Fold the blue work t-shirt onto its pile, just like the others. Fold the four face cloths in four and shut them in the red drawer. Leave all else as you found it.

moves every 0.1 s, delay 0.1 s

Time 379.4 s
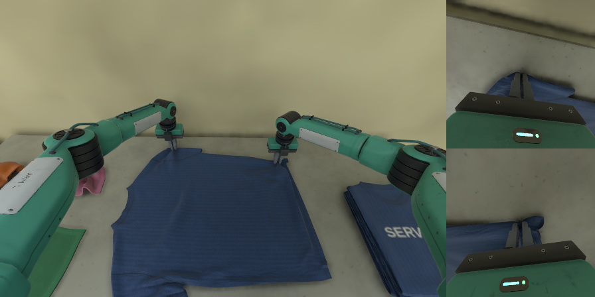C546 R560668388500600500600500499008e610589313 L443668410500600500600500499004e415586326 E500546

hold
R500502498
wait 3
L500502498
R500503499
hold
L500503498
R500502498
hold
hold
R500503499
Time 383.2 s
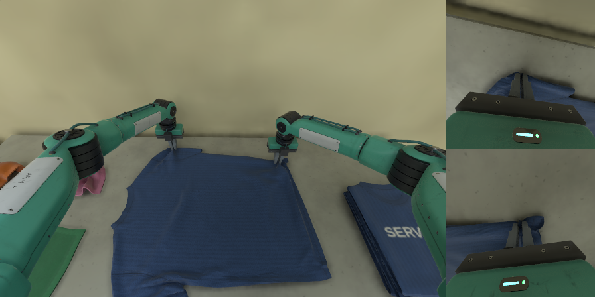C546 R560668388500600501600500499008e611589312 L443668410499600500600501499004e413586325 E500546

R501493493504500499500 L498484488504500499500
R501490493504500499500 L499481486504500499500
R501489492504500500495 L499481484504500500500
R501490492504500500500 L499482482504500500500
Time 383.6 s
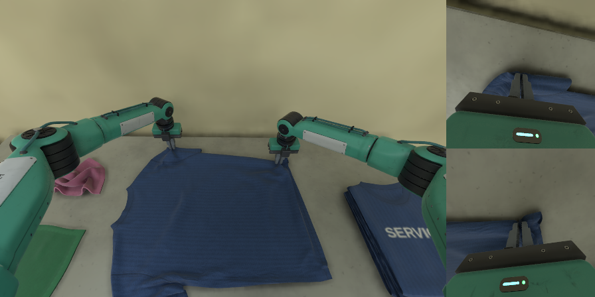C546 R560665385501600507600500499003e616588309 L443661404500600507600500499004e399582321 E500546

R501490491505500500500 L499481481505500500500
R501489490507500500500 L499479479506500500500
R502488488507500500500 L499479475507500500500e471488486
R502489487507500500500 L499479472507500500500e471485485
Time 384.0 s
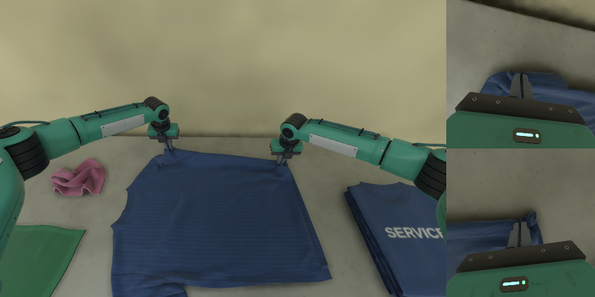C546 R561661382501599514600500499003e620586306 L442654397500599514600500499004e390578317 E500546

R502490487507500500500 L498480472507500500500
R501491486507500500500 L498482472507500500500
R501491486507500500500 L499483473506500500500
R501491485507500500500 L499485473506500500500
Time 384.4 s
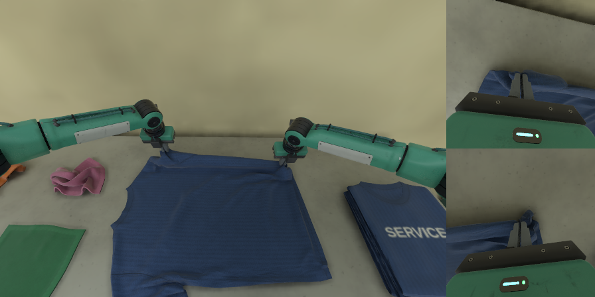C546 R561657376501597525600499499003e629584300 L442646385500597526600500499004e375572309 E500546

R501492485506500500500 L498486473506500500500
R501493485506500500500e510496491 L498487473506500500500
R502495486506500500500 L499490474506500500500
R502496486507500500500 L499494475506500500500
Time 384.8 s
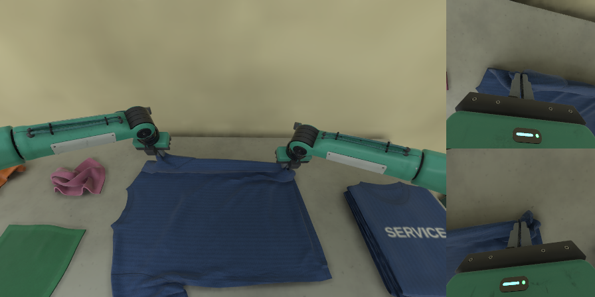C546 R562654370501594534600500499003e634583296 L441641374501594534600500499004e367570302 E500546

R502500487507500500500 L499500476507500500500
R501502489507500500500 L499504478508500500500
R501504490508500500500 L499510479508500500500
R501505490508500500500 L499513480508500500500e493508490
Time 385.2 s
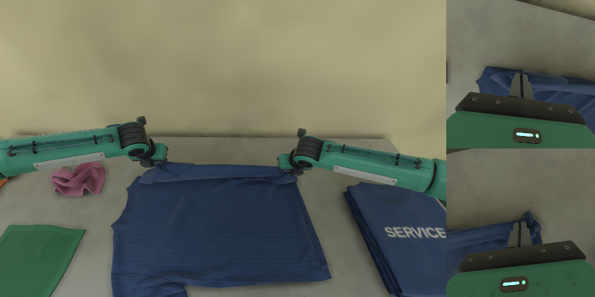C546 R562655366501590544600500499003e637585291 L441642365501590544600500499004e361573296 E500546

R502506491508500500500 L499515480508500500500
R501505491508500500500 L500515481508500500500
R501505491507500500500 L499515481506500500500
R501505492506500500500 L499514482506500500500
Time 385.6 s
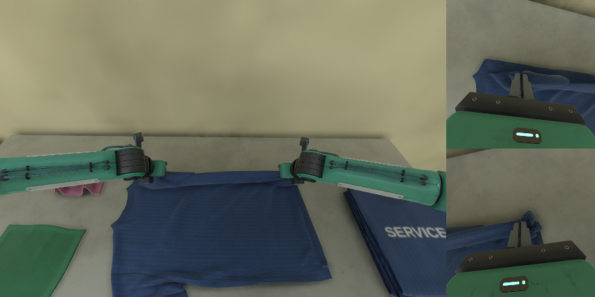C546 R563657363501585553600500499003e639587288 L441648358501585553600499499004e359576293 E500546

R501506493506500500500 L499514482506500500500
R501506493506501500500 L499515482506500500500
R501506493506500500500e501504496 L499514483505500500500
R501506493505500499500 L500514484505500500500
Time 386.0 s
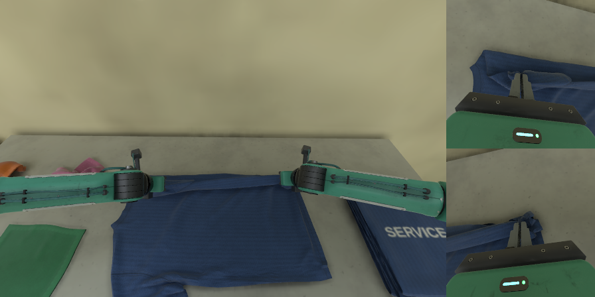C546 R563660360501580560600500498003e640590284 L440654351501580560600499499004e357581289 E500546

R501506493504500499500 L500514485504500501500
R502506494503500500500 L499514485503500501500e500509496
R502506495503500500500 L499514486503500500500e500506497
R502507494 L500513488e501508497
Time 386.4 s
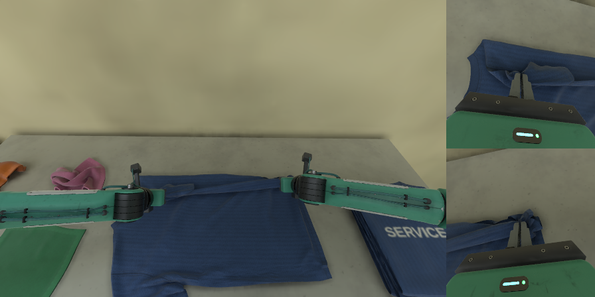C546 R563663358501576565600500499003e641592282 L440661345501576565600499498004e356586285 E500546

R501504496501500500500 L500508492501500500500e501506498
R502501498
L499500499
hold
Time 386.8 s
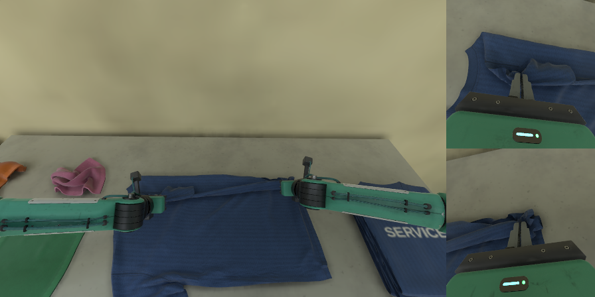C546 R564664357500576566600500499003e642592281 L440664343502576565600499498004e356588285 E500546

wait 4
R501501497500501499510 L500500497500500501510
R501502494500501499517 L500500494500500501517
R501501493499500500500 L500500493499500500500
R502499494498500500513 L500499494498500500512
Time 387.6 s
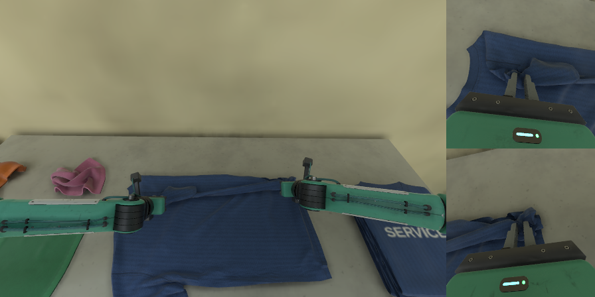C546 R564665356501575566600500498020e642593281 L440664342501576565600500498021e356588284 E500546

R504499494498500500500 L500499495498500501500
R505499494498500500512 L500499495498500501513
R505500493497500500500 L500499495498499500500
R504499493497501500500 L499498494497499500500
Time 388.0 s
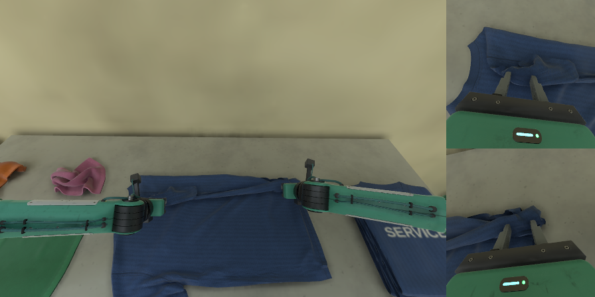C546 R565665354501578563600500498045e643591279 L440664340501578563600500498046e356588284 E500546

R502496492494500500500 L499496494493500500500
R501492492490500500500 L499493493489500500500
R501487491487500500500 L499488493488500500500
R501483490487500500500 L498485492487500501500
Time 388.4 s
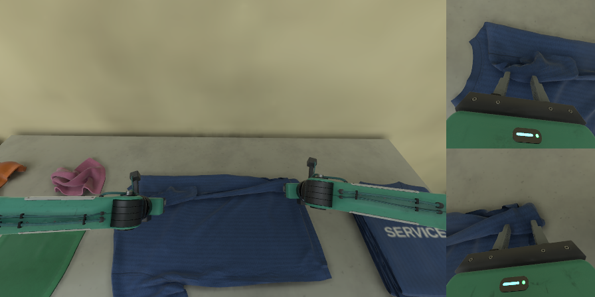C546 R566663351501584554600500498045e644588280 L440662337500584554600500499046e355584285 E500546

R501480489487500500500 L498482491487500501500
R500480487487500500500 L498482489487500500500e499482505
R500481484487500500500 L498482487487500500500
R500483480487500500500 L498483485487500500500
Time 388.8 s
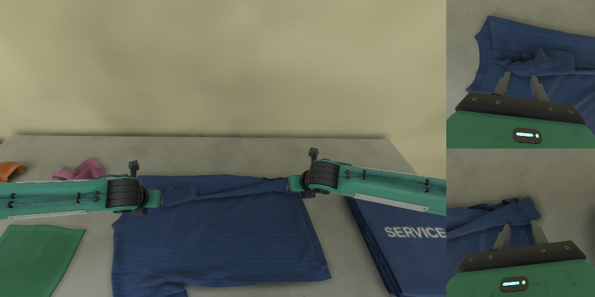C546 R566655346501593538600500498045e645582281 L439655333500593537600501499046e354577286 E500546

R500483477487501500500e500487504 L497483482487500500500
R500482474487501500500 L497483479487500500500
R499481470486500500500 L496482477487500500500
R500482466486500500500 L496481475486500500500
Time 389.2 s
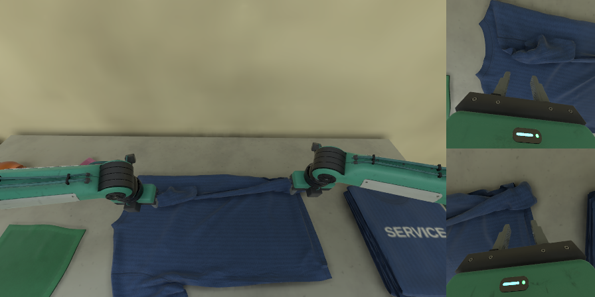C546 R566648336500598520600500498045e646577281 L438648326500598519600500499046e353572285 E500546

R500482464487500500500 L496481473486500500500
R500483464488500500500 L496482473488500500500
R500489476492500499500 L497489482492500500500
R500495490
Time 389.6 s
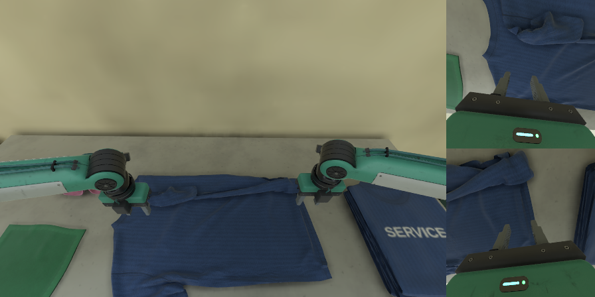C546 R566641322500600502600500498045e648575279 L436641315500600502600500499046e351569283 E500546

R500499498499500500500 L500499499
R500500500
L500499499
B499500500
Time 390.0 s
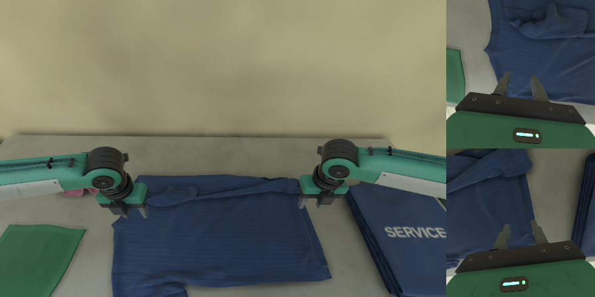C546 R566641321500600500600500498045e648575279 L436640315500600500600500499046e351569283 E500546

B491499500
B477498500
B461497500
B450496500
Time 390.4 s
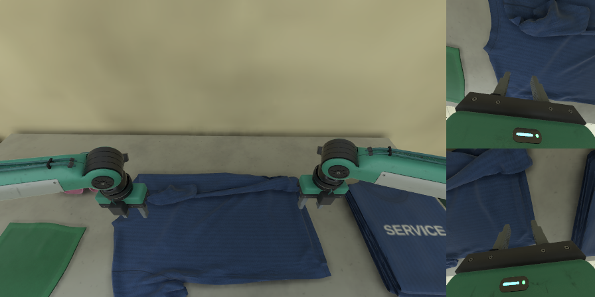C546 R566641319501600500600499498045e648575274 L436641314500600499600500499046e351569277 E500546

B445495500
B447495500
B455496500
B469497500
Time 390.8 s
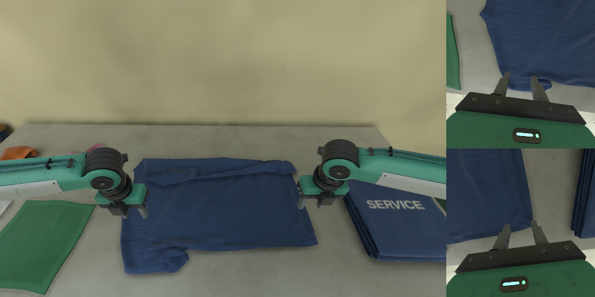C546 R566640321500600501600500498045e648575278 L436640315500600500600500499046e351569282 E500546

B486499500
hold
hold
hold
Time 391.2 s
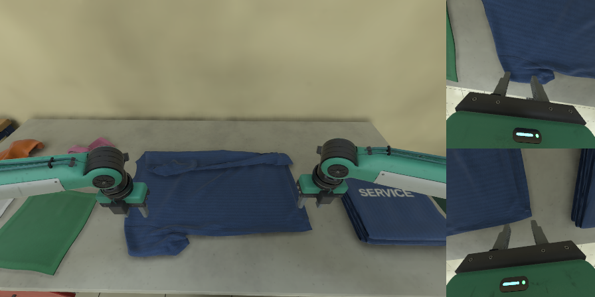C546 R566641322500600500600500498045e648575280 L436641316500600500600500499046e351569283 E500546

hold
hold
hold
hold
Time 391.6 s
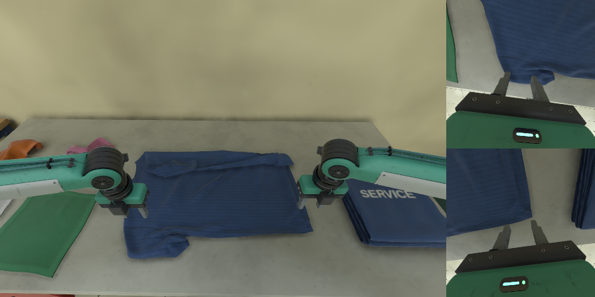C546 R566641321500600500600500498045e648575279 L436640315500600500600500499046e351569283 E500546

hold
hold
hold
R499508494 L501508492
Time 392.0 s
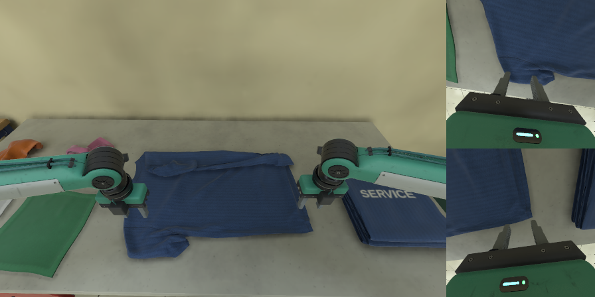C546 R566641321500600500600500498045e648575279 L436641315500600500600500499046e351569282 E500546

R498518490 L503517485
R497522488 L503522482
R497521490 L503521483
R497521491 L502521483
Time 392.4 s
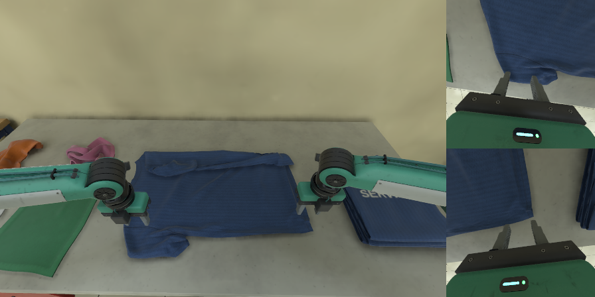C546 R565648318501600500600499498045e648579278 L437648310500600500600500499046e351573282 E500546

R498520493 L502520484500500500497
R499520494500499501500 L502519485
R499519496 L501519486500500499500
R499519497 L500519486
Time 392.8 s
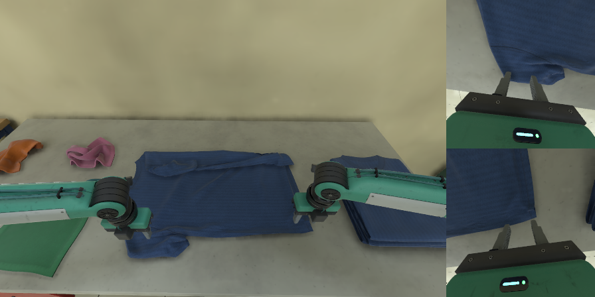C546 R564657315500600500600500499045e647582278 L438656304500600500600500499043e351578281 E500546

R500518498 L500518488
R500518499 L500518488e502506501
R500516499 L500516489
R500510499 L500510493
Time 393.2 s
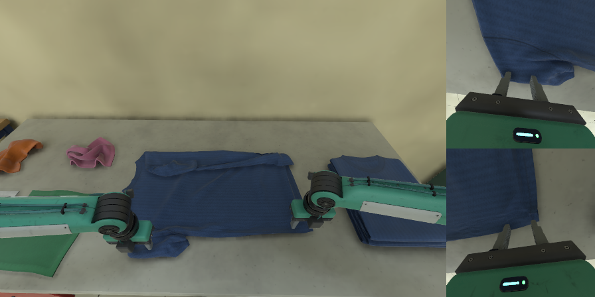C546 R564665315500600500600500499045e646586278 L437664299500600500600500499043e352581280 E500546

hold
hold
hold
R500500499 L500500500
R500503499 L501503500
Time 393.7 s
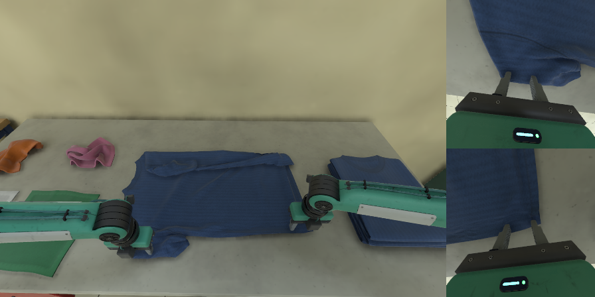C546 R564666315500600500600500499045e646586278 L437666298500600500600500499043e352581280 E500546

R500504499 L501504499
R500503499 L500504499
R500502499
R500502499500500500497 L500502499
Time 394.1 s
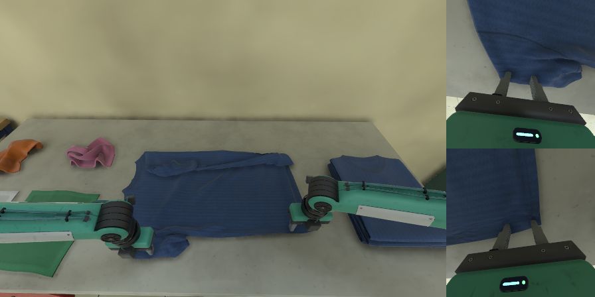C546 R564668315500600500600500499045e646587278 L437668298500600500600500499043e352582280 E500546

R500502499 L500502499
R500502500 L500502499
L500502499
R500501499 L500502499
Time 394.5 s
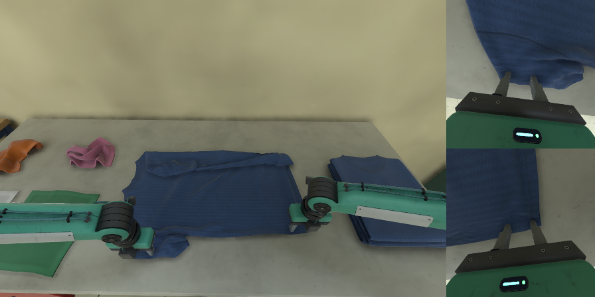C546 R564669315500600500600500499042e645587278 L438669298500600500600500499043e352583280 E500546

L500502499
hold
R500502499500500500495 L500501499500500500495
hold
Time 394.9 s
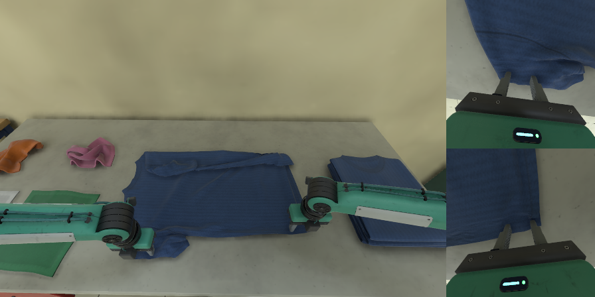C546 R564669315500600500600500499041e645587278 L438669298500600500600500499043e352583281 E500546

R499502499 L500502499
hold
R499501499500500500494 L500501499500500500494
R498501499 L501501499
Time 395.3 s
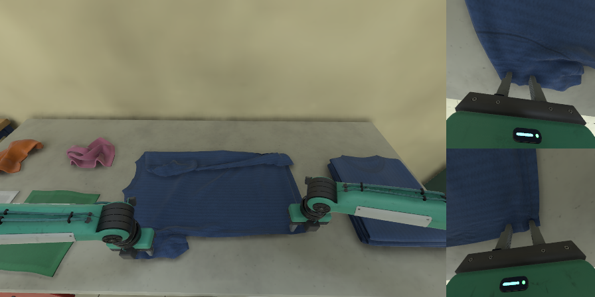C546 R564669315500600500600500499032e645588279 L438669298501600500600499499032e352583281 E500546

R497502499500500500493 L501502499500500500493
R497501499 L502502499
R497501499500500500494 L501501499500500501494
R496502499 L502501499
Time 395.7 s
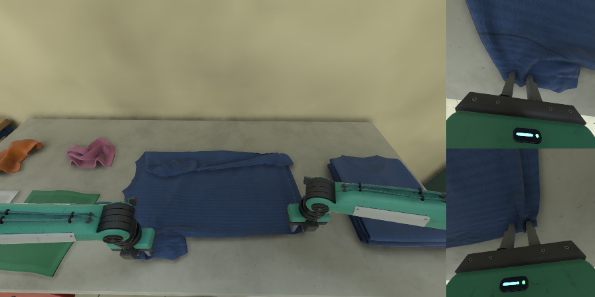C546 R563669315500600501600500499019e644588279 L438669298500600500600500499020e353583281 E500546

R496501499499500500494 L502502499500500500493
R496501499 L502502499
R496502499500500500495 L501501499500500500495
R496502499 L502501499
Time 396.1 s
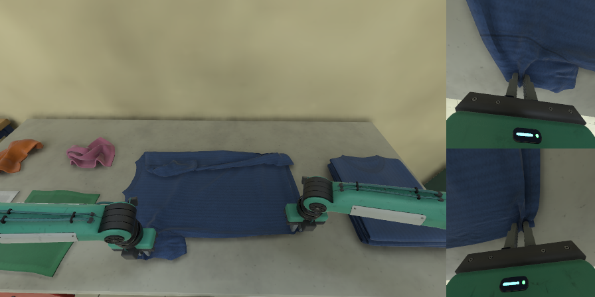C546 R561669315500600500600500499007e643589281 L439669298500600500600500499007e353584282 E500546

R497501499500500500495
L501502499
R499502499
hold
R500501499
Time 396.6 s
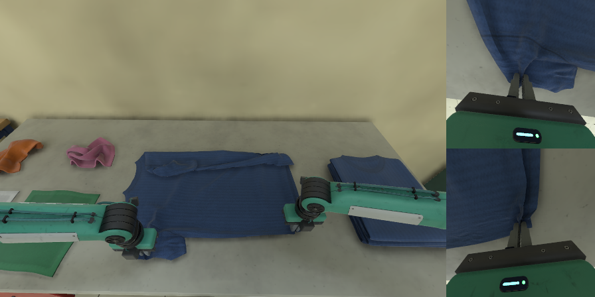C546 R560669315500600500600500499003e643589281 L439669298500600500600500499007e353584282 E500546

L501501499
R500502499
hold
L500502499
R500501499
hold
R500502499
hold
hold
L500501499
hold
R500501499 L500502499
hold
hold
R500502499
hold
hold
hold
hold
hold
R500501499
hold
R500502499
L500501499
hold
hold
L500502499
R500501499
hold
R500502499
hold
hold
hold
hold
hold
hold
R500501499
hold
R500502499
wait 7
R500501499
hold
R500502499
hold
hold
hold
hold
R500497501498501500500 L500494503498500500500
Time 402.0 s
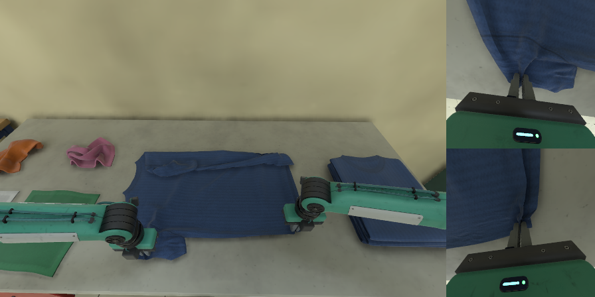C546 R560669315500600500600500499003e643589281 L439669298500600500600500499007e353584282 E500546

R500493503496501500500 L500487507496500500500
R501490505495500500500 L499483511495500500495
R501489505495500500500 L499482512495500500500
R501489506495501501500 L499481513495500500500
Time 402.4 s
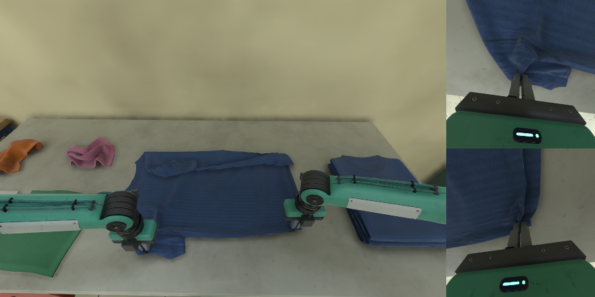C546 R561666317500600495600500499003e642588282 L439664301500600495600500499005e354582283 E500546

R501489507495501500500 L500481515495501500500
R501489508493500500500 L500481518493500500500
R500489510492500500500 L499481521492500501500
R501489512491500500500 L499480523491500501500
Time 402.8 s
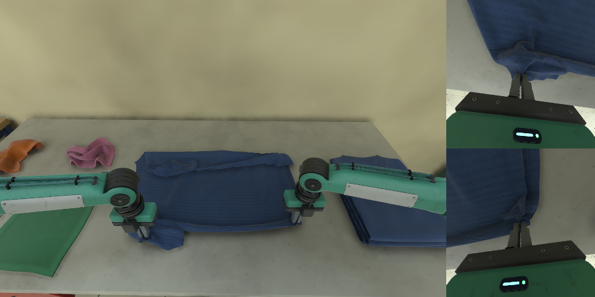C546 R561661321499599484600500498003e641586286 L439655309500599484600500499005e355577288 E500546

R501490512492500500500 L499480525491500500500
R501491512492500500500 L499482526492500500500e511491517
R501491513491500500500 L499484526492500500500e513493518
R501491514491500500500 L500485526492500500500e515495519
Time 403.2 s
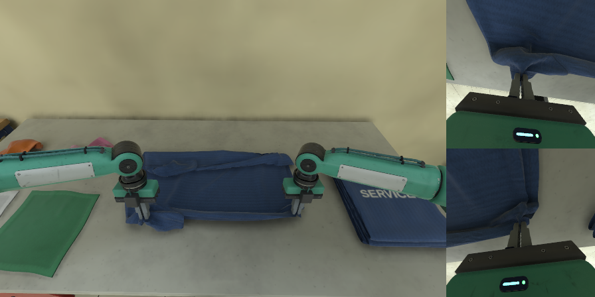C546 R561657326499596472600500498003e637586291 L439648320500596472600500498005e359573294 E500546

R501492514492500500500 L500486526491500500500e514496518
R501493513492500500500 L499487526492500500500
R502493513491500499500 L499489524492500501500
R502495513491500499500 L499491523492500501500
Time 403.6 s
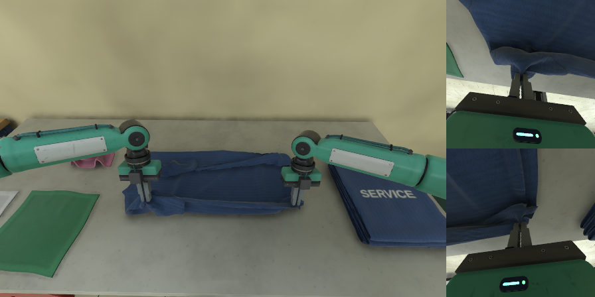C546 R562654332499592460600500499003e633585296 L439642331499592460600500498005e365572301 E500546

R501497512491500500500 L499494523491500500500
R501500510492500500500 L499499521491500500500
R501501509492500500500 L500505518492500500500
R501504508492500500500 L500509517492500501500
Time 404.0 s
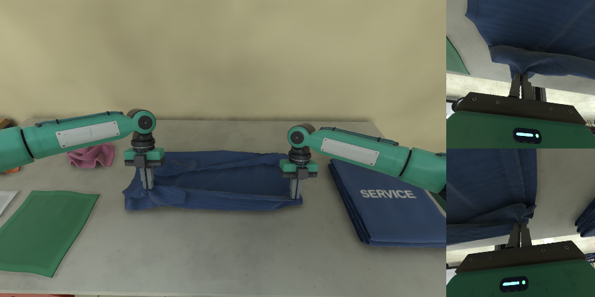C546 R562654337499586449600500499003e627587301 L439642340499586448600500499005e373574307 E500546

R501505507491500500500 L500513517492500501500
R502507507491500499500 L500514516491500500500
R502507507492500499500e483503512 L499515515492500500500
R501506506493500500500 L499514515493500500500
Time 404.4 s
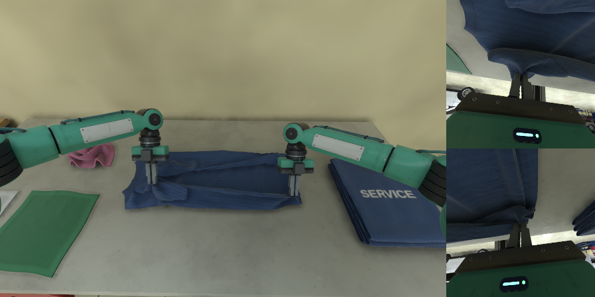C546 R563656340499579439600500499003e623589304 L439647347499579439600500499005e380577312 E500546

R501505505494500500500 L499514515494500500500
R501505504494500500500 L500514514494500501500
R501506505494500500500e482502512 L500515514494500501500
R501506505493500500500e481500512 L500515514494500500500
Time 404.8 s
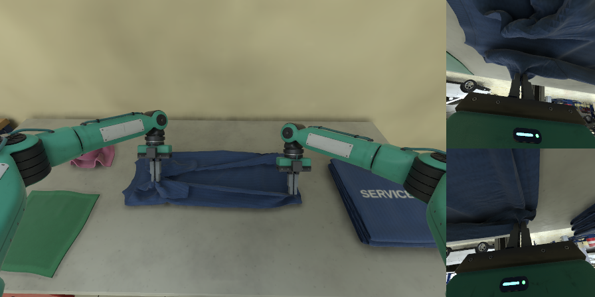C546 R563659343499572431600500498003e615590309 L439654354499572430600500499005e392584318 E500546

R501506506494500500500e481501512 L499514514494500500500
R501506505495500500500e483505508 L499514512495501500500
R501506504496500500500e484505507 L500514512497501500500
R501506503497500500500e484504508 L500514511497500501500
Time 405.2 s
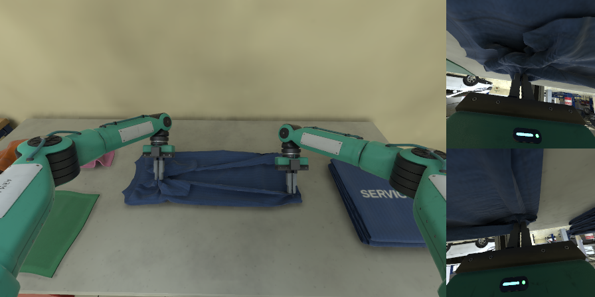C546 R563662345498566425600501498003e609591312 L438660360499566425600500498005e405589321 E500546

R501506503497500499500e484501508 L500514509497500501500
R500504501 L500508505
hold
hold
